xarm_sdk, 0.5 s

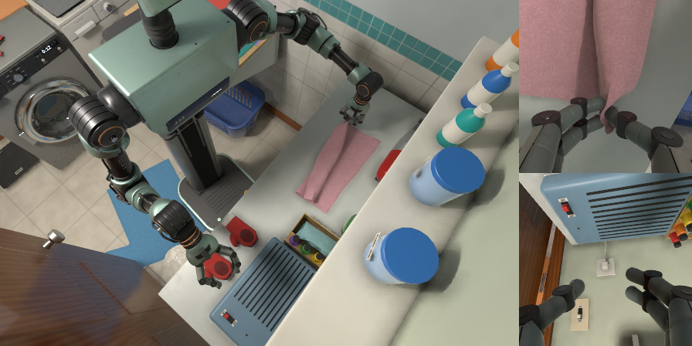R 510 -259 1144, 77 0 -64, 0 100 0, 45, tips 0 -32 145, 12 31 146, -12 30 146. L 383 521 944, -2 -1 -100, -93 -38 2, 0, tips 0 8 143, 12 -8 145, -12 -8 144. Base. Camera 605 -218 2033, -27 25 -93, 69 72 0
right.set_servo_cartesian([510.2, -259.2, 1144.1, -179.9, 49.9, -179.9])
right.set_gripper_position(305)
right.move_thumb(0.0, -32.0, 145.2)
right.move_index(11.5, 30.6, 146.5)
right.move_middle(-11.5, 30.1, 146.4)
left.set_servo_cartesian([382.9, 521.3, 944.0, 178.7, 0.2, -67.9])
left.set_gripper_position(0)
left.move_thumb(0.0, 7.5, 142.6)
left.move_index(11.5, -8.4, 144.9)
left.move_middle(-11.5, -7.8, 144.4)
base.move(0.0, 0.0, 0.0)

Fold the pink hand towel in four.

right.set_servo_cartesian([510.4, -259.3, 1143.9, -179.8, 49.9, -179.8])
right.set_gripper_position(306)
right.move_thumb(0.0, -32.1, 145.2)
right.move_index(11.5, 31.0, 146.8)
right.move_middle(-11.5, 31.1, 146.1)
left.set_servo_cartesian([415.6, 534.9, 951.2, 177.2, 0.8, -72.6])
left.move_thumb(0.0, -10.6, 132.5)
left.move_index(11.5, 6.2, 138.5)
left.move_middle(-11.5, 5.8, 138.1)
base.move(0.1, 0.2, 0.0)
